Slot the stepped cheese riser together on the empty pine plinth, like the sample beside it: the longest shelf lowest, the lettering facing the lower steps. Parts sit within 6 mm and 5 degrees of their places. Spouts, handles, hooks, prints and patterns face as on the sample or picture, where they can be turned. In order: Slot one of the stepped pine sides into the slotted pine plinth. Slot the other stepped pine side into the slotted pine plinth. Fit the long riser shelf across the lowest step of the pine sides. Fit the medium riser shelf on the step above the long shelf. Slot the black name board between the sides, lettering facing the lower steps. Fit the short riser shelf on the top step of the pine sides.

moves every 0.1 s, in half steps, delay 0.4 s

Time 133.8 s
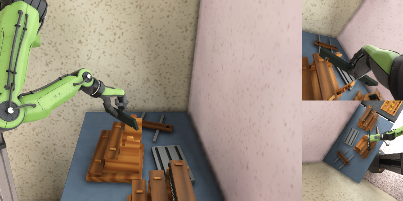C527 R472632487526596506574476563006t515534624i523555625m505555625r490542556e406592404

R499500502 B500500573
B500500575
B500500576
B500500574
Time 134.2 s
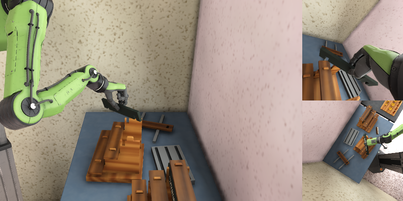C527 R472632502525596509563476574006t515534624i523555625m505555625r490542556e418592411

B500500569
B500500562
B500500552
Rt501521492r500501499 B500500542
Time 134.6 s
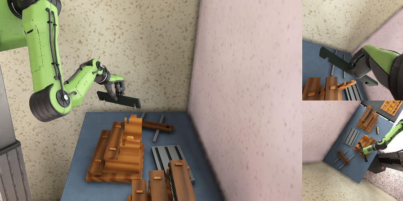C527 R466632525523596515546476586006t515534624i523555625m505555625r490542556e434592424

B500500529
R501498498 B500500515
B497500504
B489500499
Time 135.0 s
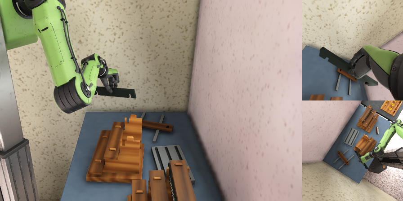C527 R457632543520596518529476593006t515534624i523555625m505555625r490542556e444592438

B477500497
B464500496
B453500495
B445500494
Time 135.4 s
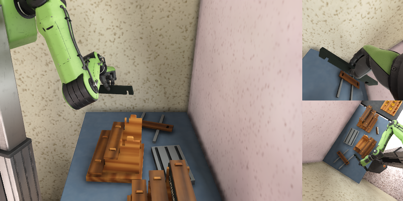C527 R454632548518596519524477594006t514534624i523555625m505555625r490543555e448592442

B439500494
B436500494
B435501494
B436501493
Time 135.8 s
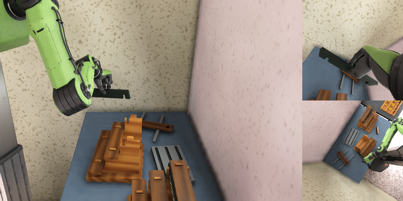C527 R450632535518596519524477594006t514534624i523555625m505555625r490543555e443592428

B440500495
B447500497
B456500497
B466500497
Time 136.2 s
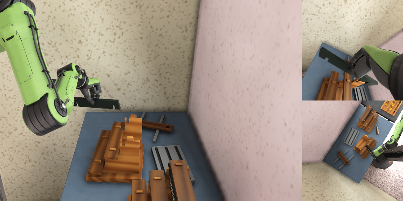C527 R442632507519596519526476594006t514534624i523555625m505555625r490543555e433592401

B478500498
B490500499
hold
hold
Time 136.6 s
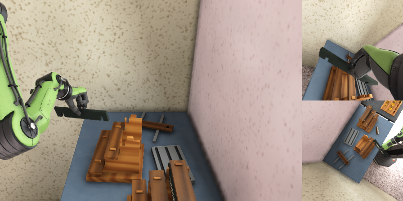C527 R434632484519596519527476593006t514534624i523555625m505555625r490543555e424592379

hold
hold
hold
hold
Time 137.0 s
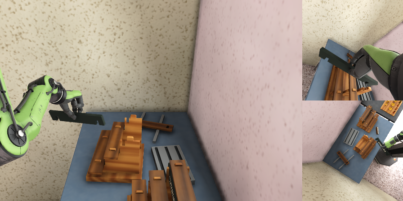C527 R432632478519596519528476593006t514534624i523555625m505555625r490543555e421592373

hold
hold
R506498499501496498500
R514496495501492498500
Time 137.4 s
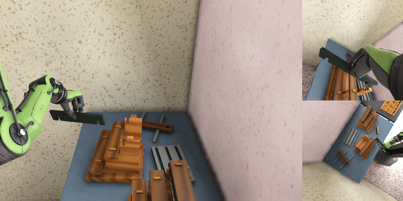C527 R432632479519596519528476593006t514534624i523555625m505555625r490543555e421592373

R524494495502484497500
R530492500502476497500
R534492505501466498500
R533490512500460500500
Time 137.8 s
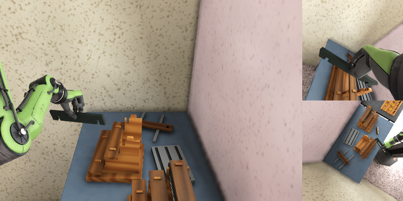C527 R432632479519596519526476593006t514534624i523555625m505555625r490543555e423591373

R534488518497456500500
R535486520494454498500
R536484522491452498500
R538480523491454498500
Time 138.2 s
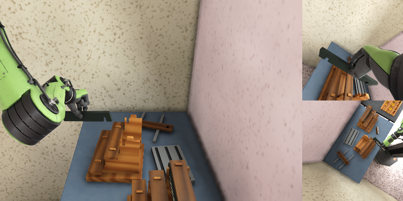C527 R438630479518595524510474596006t514534624i523555625m505555625r490543555e444572374

R539476524490454497500
R539470524488454496500
R539466524488454496500
R541460522488454496500
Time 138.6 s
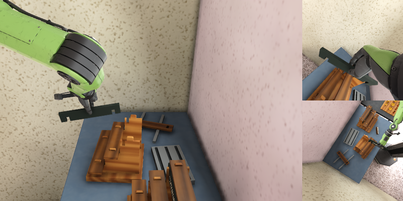C527 R446628483509596525477478595006t514534624i523555625m505555625r490543555e465545390

R540456520488454496500
R537452517489454495500
R537450514491454496500
R536448512491454496500
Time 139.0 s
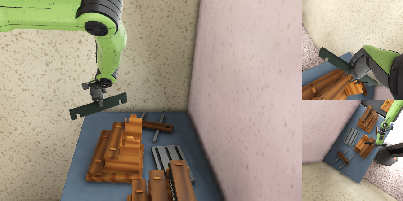C527 R454622487504598519446486583006t514534624i523555625m505555625r490543555e472524411

R537446510491454496500
R538446508490454497500
R541446508490454497500
R541446508491456498500
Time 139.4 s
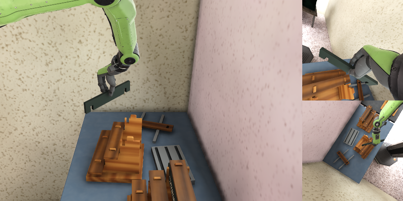C527 R463612491502599512421494561006t514534624i523555625m505555625r490543555e470511428

R536450509493460500500
R528458509493468500500
R518470509496476499500
R511482505497484500500
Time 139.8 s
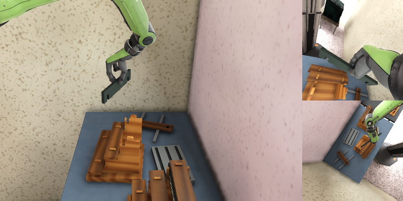C527 R471600493501600506405499530006t514534624i523555625m505555625r490543555e466504442

R505490504498492499500
Ri498488495
R500500500
hold
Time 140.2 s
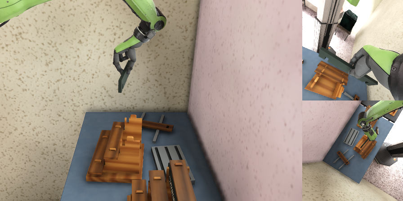C527 R478591495500600502400500506006t514534624i523555625m505555625r490543555e463503453

hold
hold
hold
R500508500e500508500
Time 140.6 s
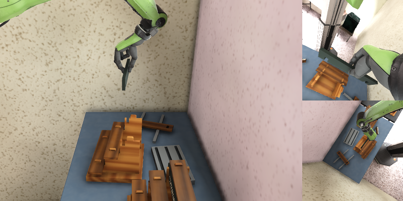C527 R478590495501600501400501503006t514534624i524555625m505555625r490543555e462504454

R500520500e500520500
R500530500e500532500
R499538502e500538500
R499546502e499544502
R500552500e500548503
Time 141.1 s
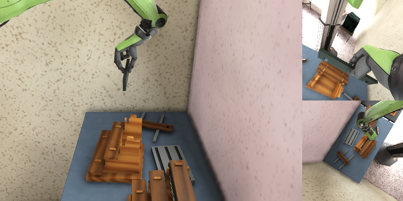C527 R478591495501600501400501503006t514534624i524554625m505555626r490543555e462504455

R500550500t503521492e500548503
R500548500e500546500
R499548502e499546502
R499546502e499546502
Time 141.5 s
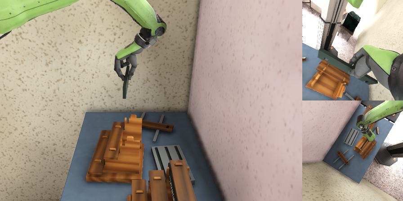C527 R478599495501600501400501503006t514534624i524554625m505555626r490543555e462512455

R499544502e499544502
R500544500e500544500
R500544500e500544500
R500546500e500546500
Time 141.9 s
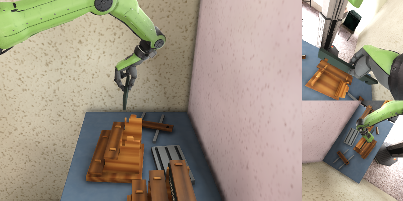C527 R478610495501600501400501503006t514534624i524554625m505555626r490543555e462523455

R500544503e499544502
R499546502e499546502
R499546502e500546500
R500546500e500546500
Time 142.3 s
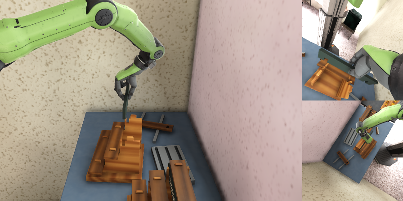C527 R478620495501600501400501503006t514534624i524554625m505555626r490543555e462532455

R500544500e500546500
R500546500e500546500
R500542500e500544500
R500534500e500540500
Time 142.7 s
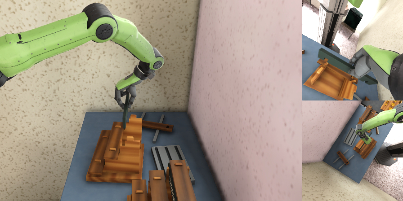C527 R478630495501600501400501503006t514534624i524554625m505555626r490543555e462542455

R499522502t504521492i496488495e498530499
R499512502e500516500
hold
hold
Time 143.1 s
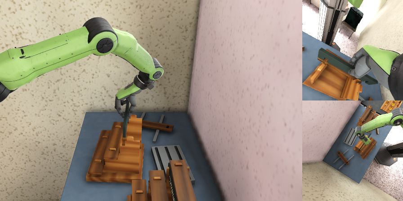C527 R478640495501600501400501503006t514534624i524554625m505555626r490543555e462552455

R499508494499498502500
R499514492499496502500
R499516494
R498516496497498500500
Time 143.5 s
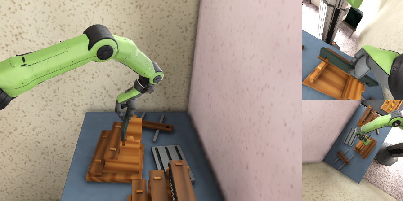C527 R479643495501600501400501503006t514534624i522555625m505555625r490543555e462556455

hold
R496504499
hold
R496502499
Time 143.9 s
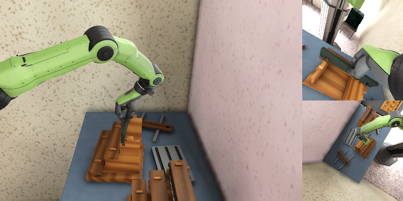C527 R478645494500600501400500501006t514534624i522555625m505555625r490543555e462557455

hold
R502500501
R504500501
R503502500501500498500
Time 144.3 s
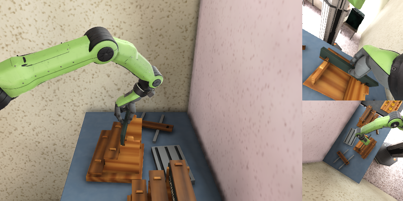C527 R478647494500600499400500500006t515534624i522555625m505555625r490543555e462558456

R500504500
R497504500t502521492
hold
hold
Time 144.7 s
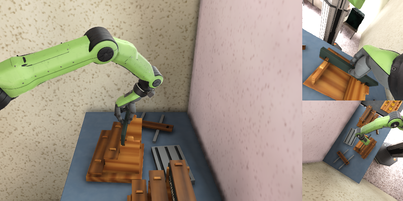C527 R478647494500600499400500500006t514534624i522555625m505555625r490543555e462558456

R500502500
hold
R500504500
R499512502501500498500
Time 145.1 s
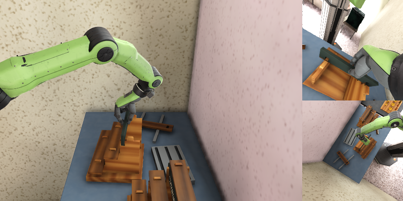C527 R478647494501600500400501500006t514534624i522555625m505555625r490543555e462558456

R498520503502500497500
R498524503502500497500m501490496
R499526502502500497500
R499520502
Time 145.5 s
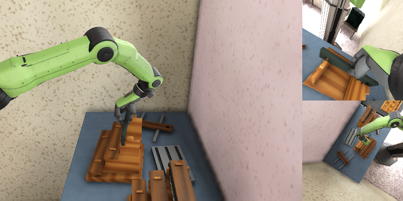C527 R478648494501600500400501500006t514534624i522555625m505555625r490543555e462558456

R499514502501500498500i499488495m499492496
R498508503500500497500
R498504503
hold
